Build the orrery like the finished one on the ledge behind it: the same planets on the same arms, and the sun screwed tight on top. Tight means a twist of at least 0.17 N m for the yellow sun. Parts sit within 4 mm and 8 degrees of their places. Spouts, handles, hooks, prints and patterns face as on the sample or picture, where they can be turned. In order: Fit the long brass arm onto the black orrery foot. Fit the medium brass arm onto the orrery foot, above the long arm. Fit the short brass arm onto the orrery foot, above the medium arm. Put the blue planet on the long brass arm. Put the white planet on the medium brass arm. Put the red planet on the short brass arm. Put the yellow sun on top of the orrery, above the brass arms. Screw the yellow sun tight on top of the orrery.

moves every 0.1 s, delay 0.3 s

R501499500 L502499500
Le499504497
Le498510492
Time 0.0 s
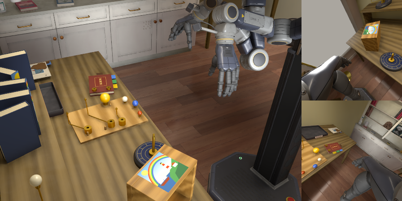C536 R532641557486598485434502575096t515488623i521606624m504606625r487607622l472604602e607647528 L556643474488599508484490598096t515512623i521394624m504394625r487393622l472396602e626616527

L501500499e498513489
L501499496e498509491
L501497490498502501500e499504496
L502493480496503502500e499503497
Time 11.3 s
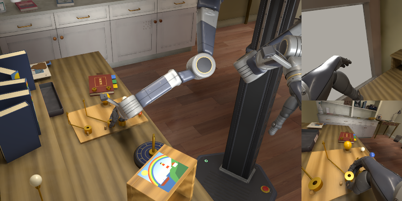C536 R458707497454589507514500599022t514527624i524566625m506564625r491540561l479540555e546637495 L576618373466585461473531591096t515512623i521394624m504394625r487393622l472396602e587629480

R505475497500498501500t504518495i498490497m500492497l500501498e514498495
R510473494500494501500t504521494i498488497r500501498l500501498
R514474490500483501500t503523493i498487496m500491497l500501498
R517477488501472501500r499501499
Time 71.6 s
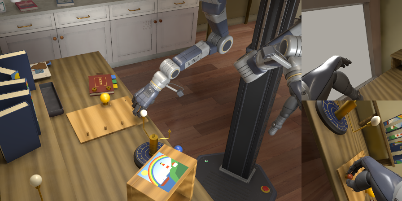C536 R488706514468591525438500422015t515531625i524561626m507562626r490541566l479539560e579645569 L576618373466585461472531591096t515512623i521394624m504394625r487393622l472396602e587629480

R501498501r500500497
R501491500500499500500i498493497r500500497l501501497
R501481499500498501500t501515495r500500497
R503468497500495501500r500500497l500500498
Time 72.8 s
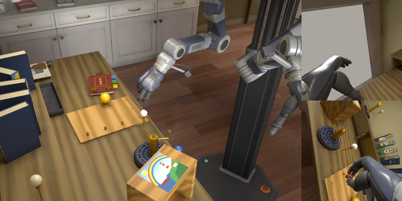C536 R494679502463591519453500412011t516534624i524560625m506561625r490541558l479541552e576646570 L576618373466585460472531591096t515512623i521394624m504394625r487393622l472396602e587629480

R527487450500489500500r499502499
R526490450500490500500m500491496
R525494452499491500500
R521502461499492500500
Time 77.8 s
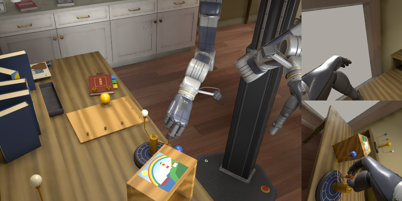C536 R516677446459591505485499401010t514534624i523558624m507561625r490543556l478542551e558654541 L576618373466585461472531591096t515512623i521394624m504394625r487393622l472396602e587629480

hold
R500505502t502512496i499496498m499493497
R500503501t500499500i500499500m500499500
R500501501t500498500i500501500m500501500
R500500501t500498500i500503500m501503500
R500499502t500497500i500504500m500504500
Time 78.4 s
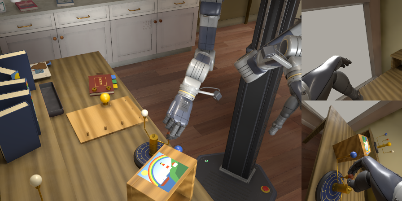C536 R516677446459591505485499401011t513534624i523558624m506562625r490543556l478542551e558654540 L576618373466585461472531591096t515512623i521394624m504394625r487393622l472396602e587629480

R500497502t501493500i500508500m500507500r500499502l500499502
R501490501i500507500r501496503l501497503
R500482502498500500500t501496501i500505501r500499505l501498505
R497477508493502501500t501490501i500511501m500509501r500499503
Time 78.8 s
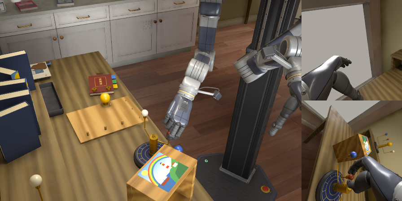C536 R516677446460591506485500401019t513530624i523562624m507565625r490543556l478542551e558654540 L576618373466585461472531591096t515512623i521394624m504394625r487393622l472396602e587629480

R490476516489505503500t501485501i500516501m500515501r500501505
R481481528486507504500t501487500l500500502
R473488539485508504500
R468495544489509502500r500500502l500500502
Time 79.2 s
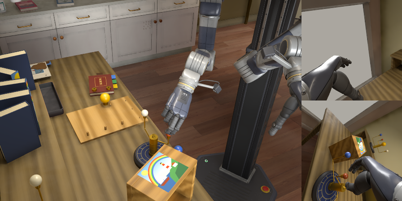C536 R515670448459591500483493402039t515520625i523573625m507574625r490541561l479539556e558654541 L576618373466585461473531591096t515512623i521394624m504394625r487393622l472396602e587629480

R466501545494508499500
R466506544497508497500r500499501l500500502
R466509543498508497500r500499501
R466510544498508498500e509495510
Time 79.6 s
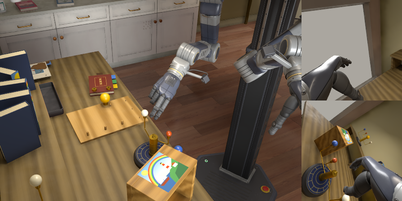C536 R503665465455588489472475407059t515510625i523583626m507584626r490541565l478539558e565652558 L576618374466585461473531591096t515512623i521394624m504394625r487393622l472396602e587629480

R466511545498507498500l501500500
R467512544497507497500
R467513544497508497500
R467514544497508498500
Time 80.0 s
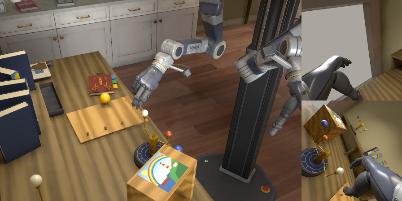C536 R487669484457590491460473412059t515510624i523584626m507584626r490540566l478539560e571649564 L576618373466585461472531591096t515512623i521394624m504394625r487393622l472396602e587629480

R467514543497508498500
R467513543497508498500
R467513543497508498500
R467514543497508498500
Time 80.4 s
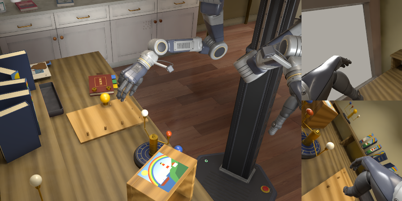C536 R472675503460591492450470419059t515510624i523584626m507584626r490540566l479539560e573649563 L576618373466585461473531591096t515512623i521394624m504394625r487393622l472396602e587629480

R469514541497508497500
R473513534498511491500e460503430
R477511528499514485500e448495434
R479509526499515483500e446489451
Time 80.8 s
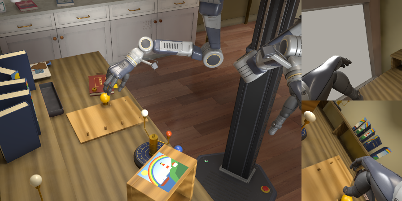C536 R456683524463593491438468428059t515510624i523584626m507584626r490540566l479539560e564654543 L576618373466585461473531591096t515512623i521394624m504394625r487393622l472396602e587629480

R482509523498514484500
R487507517499510489500
R495507508500504495500
R500505502500501498500
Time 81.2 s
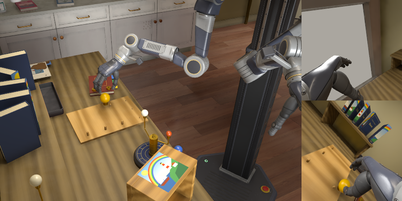C536 R447688535484599493419483444059t515510624i523584626m507584626r490540566l479539560e542650522 L576618373466585461473531591096t515512623i521394624m504394625r487393622l472396602e587629480

hold
hold
hold
R501500500
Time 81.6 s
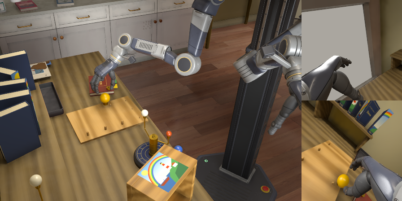C536 R446690538490599493416487448059t515510624i523584626m507584626r490540566l479539560e538649521 L576618374466585460473531591096t515512623i521394624m504394625r487393622l472396602e587629480

hold
hold
hold
hold
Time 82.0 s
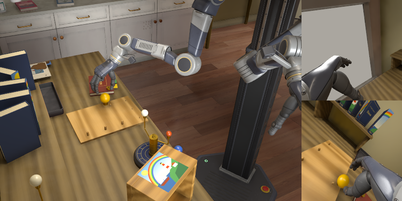C536 R446691538490599493416488448059t515510624i523584626m507584626r490540566l479539560e538649521 L576618373466585461473531591096t515512623i521394624m504394625r487393622l472396602e587629480

hold
R502499500
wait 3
R502505500
R502512500
R502518500
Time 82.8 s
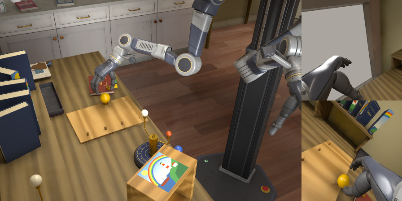C536 R446691537489599493416487448059t515510624i523584626m507584626r490540566l479539560e538649521 L576618373466585461473531591096t515512623i521394624m504394625r487393622l472396602e587629480

R501520500t500504500i500497500m500495500
R501516501t500505500i500496500
R501510500t500505500i500496500m500494500
R501505500t500504500i501495500m500494500
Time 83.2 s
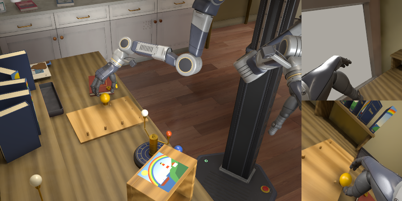C536 R446696537490599493416488447059t515510624i523584626m507584626r490540566l479539560e539649521 L576618373466585461473531591096t515512623i521394624m504394625r487393622l472396602e587629480

Rt500504500i501495500m500494500
Rt500504500i500494500m500494500
Rt500504500i500494500m500494500
Rt500499500i500494500m500499499
